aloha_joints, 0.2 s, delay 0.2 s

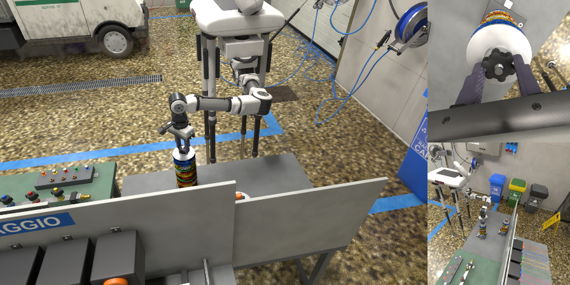R joints 0 95 78 87 -95 -102 142, 642 -387 324, 0 0 -100, -77 -63 0, 40. Torso joints 667. Base. Camera 1514 -416 1079, -75 14 -65, 20 98 -2
[0.003, 1.667, 1.364, 1.522, -1.660, -1.776, 2.481, 0.37, 0.667, 0.000, 0.000, 0.000]

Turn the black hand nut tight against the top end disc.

[0.008, 1.657, 1.354, 1.514, -1.655, -1.792, 2.874, 0.51, 0.668, 0.000, 0.000, 0.000]
